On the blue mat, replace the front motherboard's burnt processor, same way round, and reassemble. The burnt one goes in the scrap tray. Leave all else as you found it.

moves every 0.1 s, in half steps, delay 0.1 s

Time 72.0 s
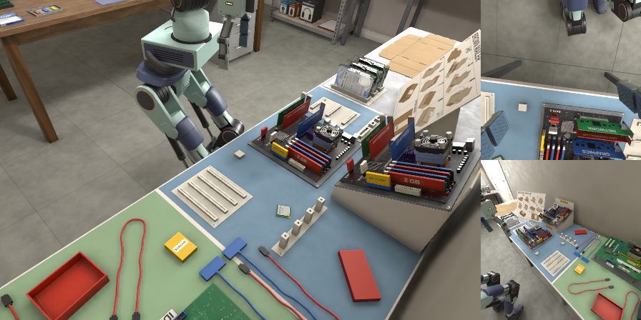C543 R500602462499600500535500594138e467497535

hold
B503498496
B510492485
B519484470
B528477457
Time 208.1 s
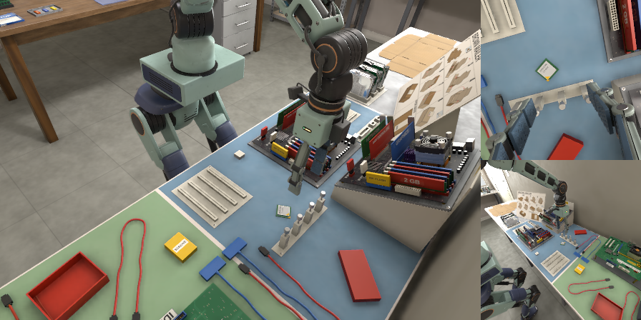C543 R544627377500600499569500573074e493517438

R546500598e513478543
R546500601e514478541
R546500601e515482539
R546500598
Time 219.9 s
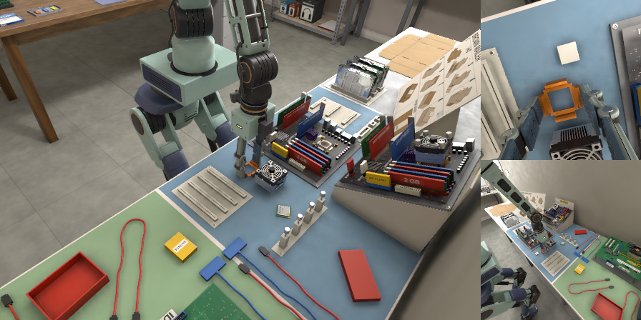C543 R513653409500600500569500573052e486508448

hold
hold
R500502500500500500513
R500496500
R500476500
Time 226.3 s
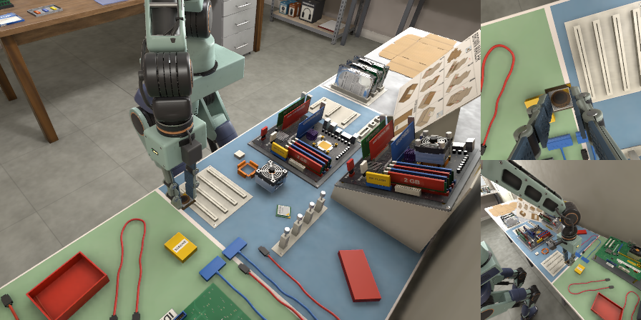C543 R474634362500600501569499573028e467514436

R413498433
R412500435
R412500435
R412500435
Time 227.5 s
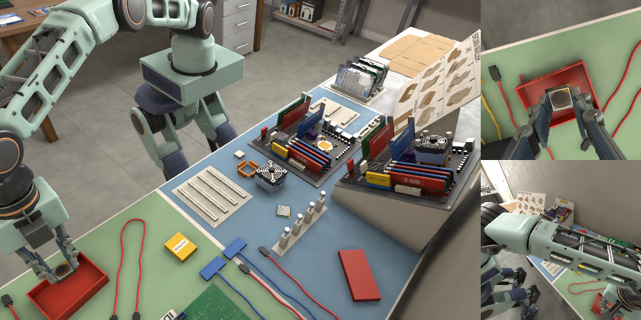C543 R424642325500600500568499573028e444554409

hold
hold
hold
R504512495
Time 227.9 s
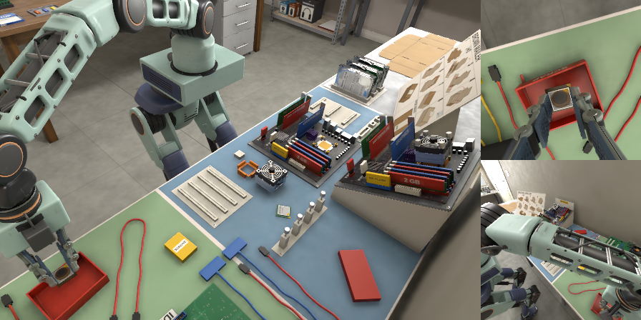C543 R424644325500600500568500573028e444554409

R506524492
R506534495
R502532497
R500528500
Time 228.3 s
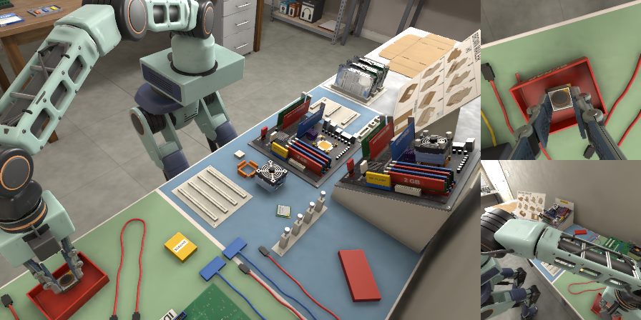C543 R425649324500600500568500573028e445558408

R498518499
R500508500
R500502500
hold
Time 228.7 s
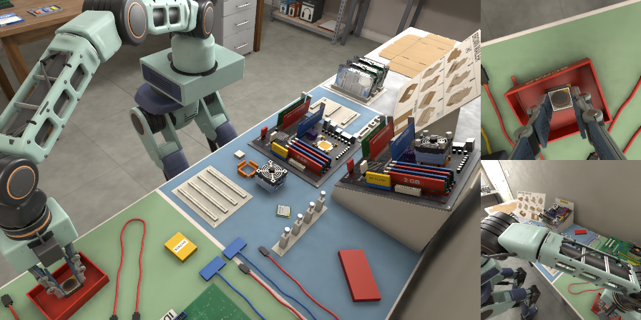C543 R425653324500600500568500573028e445560407

hold
R500500500
R500502500
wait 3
R500500500500500500510
R500500500500500500505
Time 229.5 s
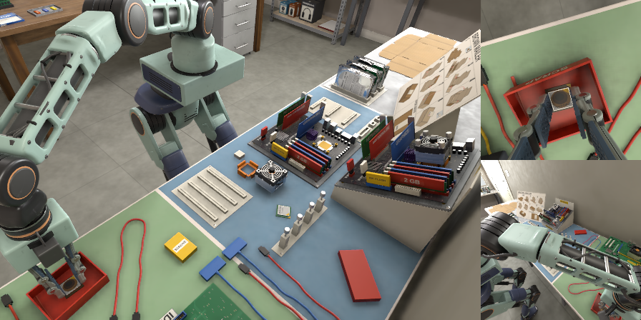C543 R425653324500600500568500573028e445560407

R500498500
hold
R500492500
R500482500
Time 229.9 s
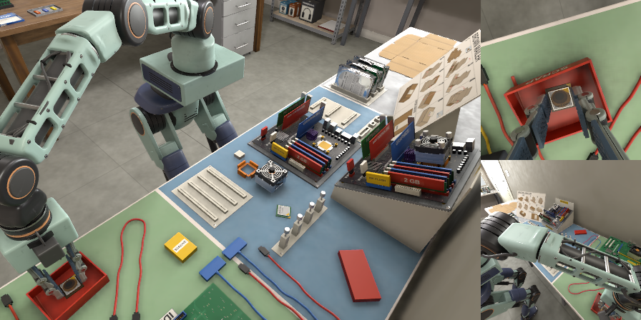C543 R425652324500600500568500573033e445560407

R502462501
R508440503500502500500
R526432512500512500500
R555440527500524500500
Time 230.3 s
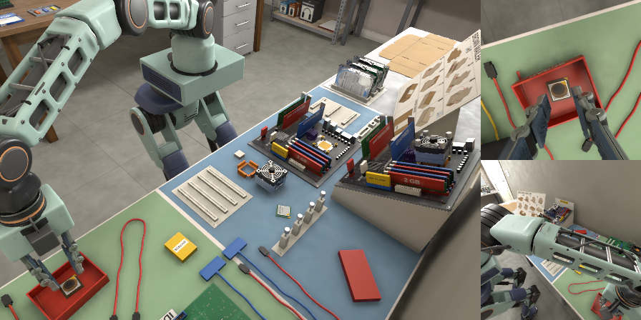C543 R427643324500600500570500572033e445555408

R579458535501540498500
R591478542501556498500
R593496543503566500500
R597500544501572498500e554448529
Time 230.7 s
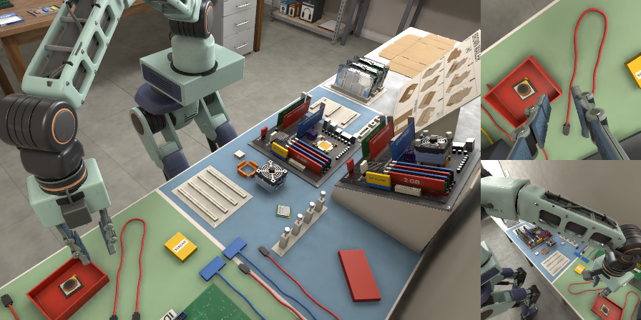C543 R444635333500600499590500543033e454538415

R596500543501574498500e552456527
R593500543501574498500
R596500543501574498500
R596500546501574498500
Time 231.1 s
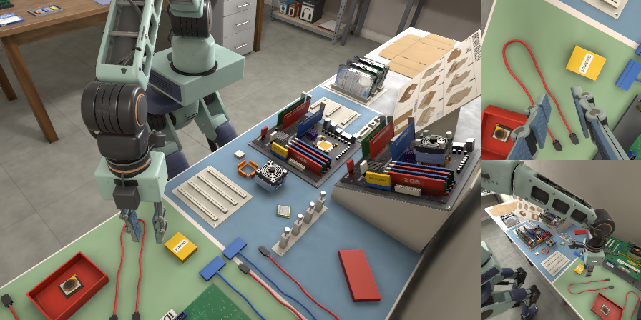C543 R465635342500600499599500489033e467528421

R594500545501574498500
R597500544501574498500
R597500544503574500500
R594500545503574500500
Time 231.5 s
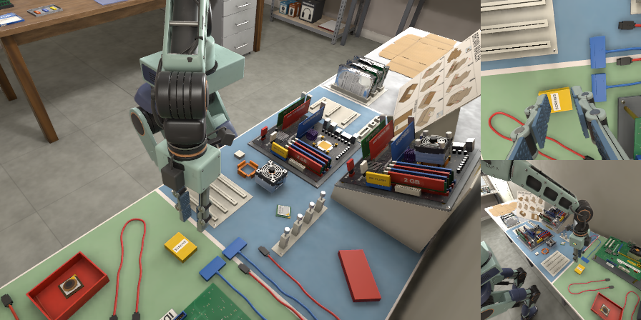C543 R486635352500600499579500438033e480522428

R594500542501572498500
R594500545501572498500
R596500546500574500500
R596500543500574500500
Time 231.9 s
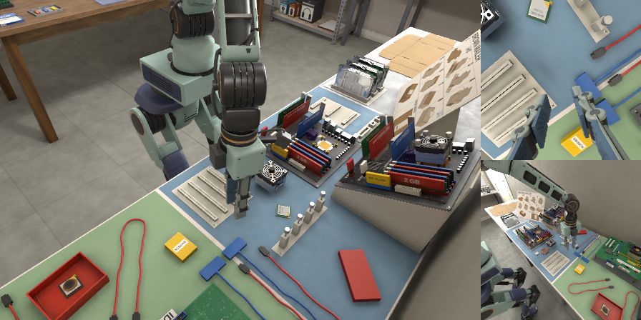C543 R506635362500600500534500406033e493519435

R596500543501566498500
R593502543501556498500
R581514539501540498500
R561534529500522500500
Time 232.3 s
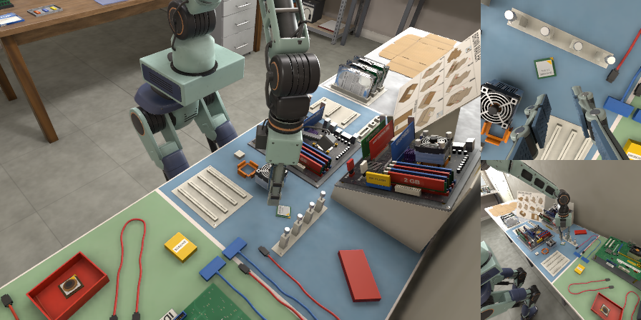C543 R527635371500600500488500401033e505518443

R535544517502510501500
R515542507
R503528500
R500512500500500497500
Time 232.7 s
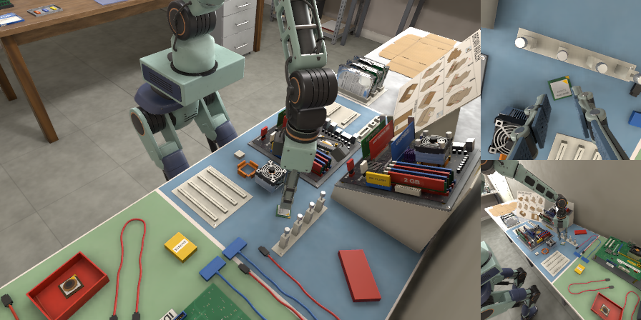C543 R534644374499600500481500402033e512522443

R500502500
hold
hold
R500514500
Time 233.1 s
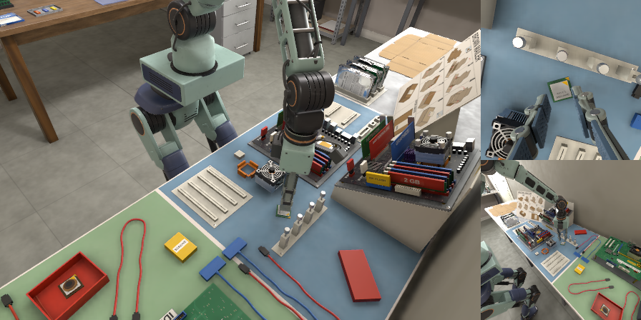C543 R534645374500600500481500402033e512523442

R500530500500498500500
R500536500
R500532500500498500500
R500524500
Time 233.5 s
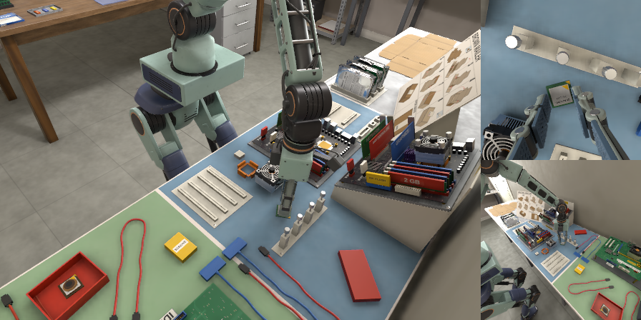C543 R534651374500600500482500402033e513525440

R500518500
hold
R500502500
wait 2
R500502500500500500490
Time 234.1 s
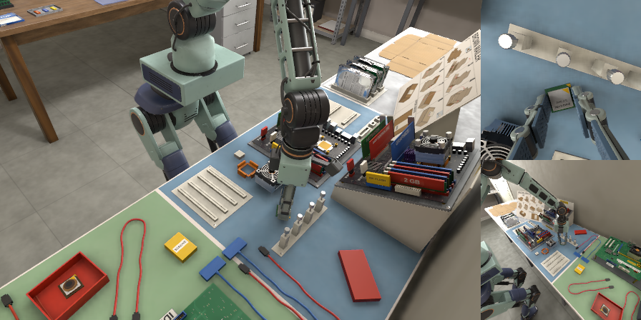C543 R534654374500600500483500402033e514527439

R500502500500500500490
R500502500500500500490
hold
hold
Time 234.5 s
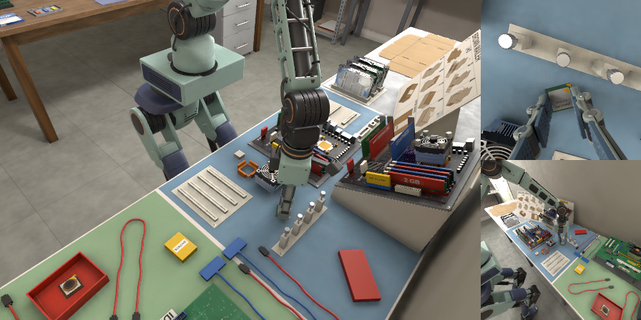C543 R534654374500600500483500402028e514527439

hold
R500484500500500500506
R500464500500498500500
R504440508500484500500
R510430520500466500500
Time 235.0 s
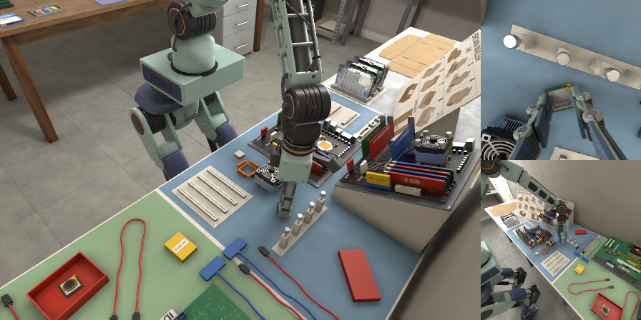C543 R534650374500600500483500401028e513525440

R526438542499438502500
R540458566499412502500
R548480579500398503500
R549492583502394501500
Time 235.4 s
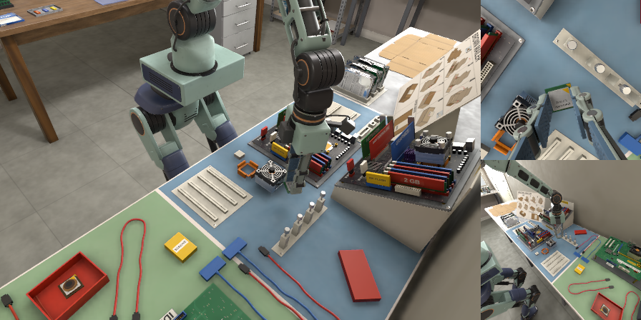C543 R539637383500600499528499404028e508516449

R549498583502396501500e483482519
R551500585500392500500
R551500585500392500500
R553500586502392501500
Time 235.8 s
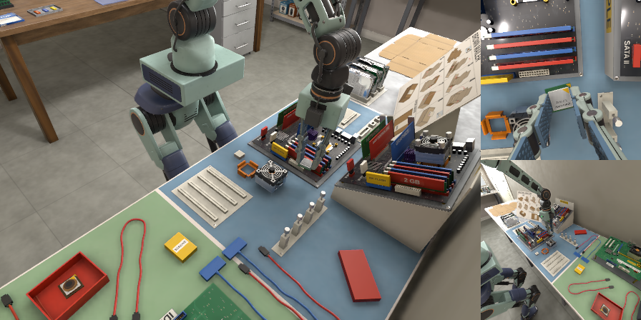C543 R550636401500600499589500454028e505512454

R551500585502394501500
R551500585501394498500
R549502583501402498500
R546508581500412500500
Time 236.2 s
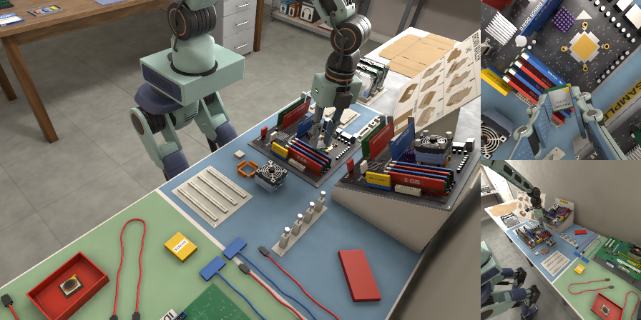C543 R562636420500600499594500533028e505510458

R535530560500440500500
R522550534502470501500
R512552514
R503536502
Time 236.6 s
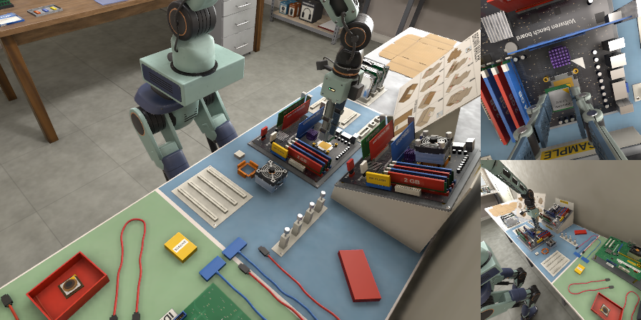C543 R569642433499600500569501572028e510512458

R500516500500500497500
R500506500
hold
hold
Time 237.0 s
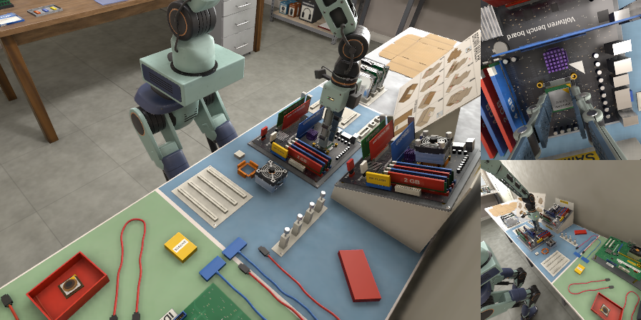C543 R570647433500600500568500573028e512514457

hold
R499502502
R499506502
R500508500
R500508500
R500506500500502500500
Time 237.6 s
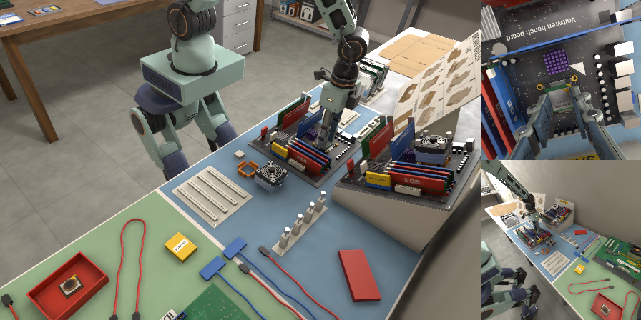C543 R570648434500600500568500573028e512515456

R500504500
hold
R500502500
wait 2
R500500500500500500510
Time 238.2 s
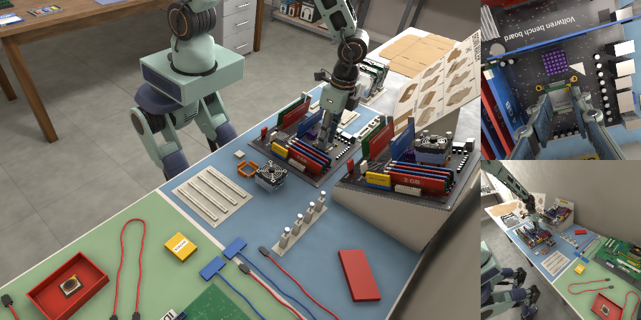C543 R570649434500600500569500573028e513515456

R500496500500500500505
R500486500
R498472499
R494452498
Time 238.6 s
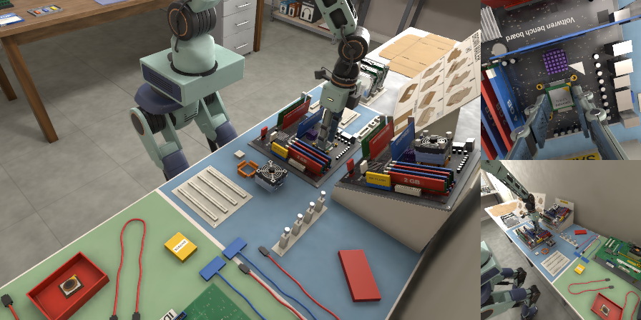C543 R570647434500600500569500573033e512514457

R482440494500500500534
R455448480
R427464467
R410482459
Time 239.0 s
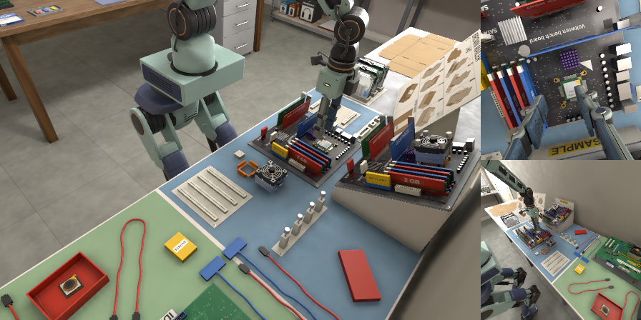C543 R563636431500600500569500573048e504509460

R406494458
R403500459
R406500458
R406500458
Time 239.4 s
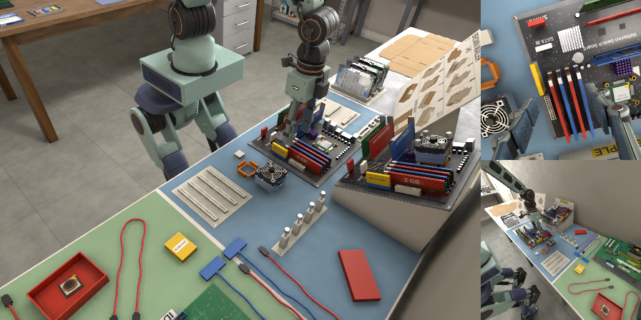C543 R542634422501600500569499573067e493504462

R406502458
R406508458
R411516462
R429536468
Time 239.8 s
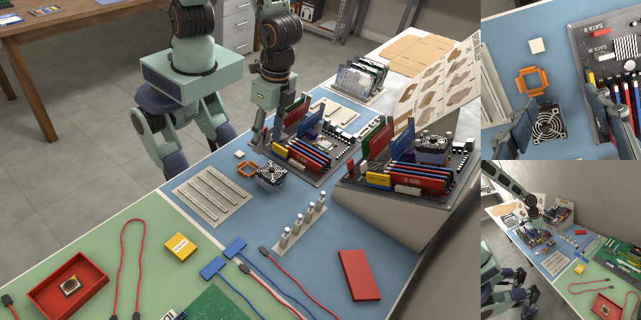C543 R521635413501600500569499573067e485502462

R453554479
R479552489
R494536498499498502500
R502518501
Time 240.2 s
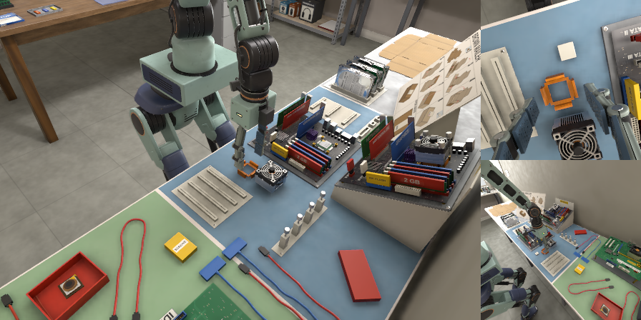C543 R513645409501600501569499573067e484505455

hold
hold
R500500500
R500502500
R497516498
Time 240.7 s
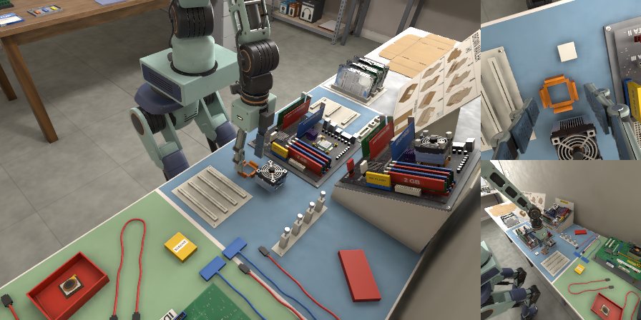C543 R513647409500600500568500573067e485506453

R496528495
R498530496e503514472
R500522500
R500512500
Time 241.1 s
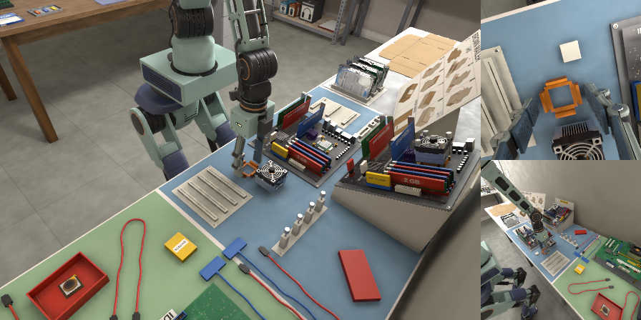C543 R512652408500600500568500573067e486508449

hold
hold
R500498500500500500460
R500500500500500500460
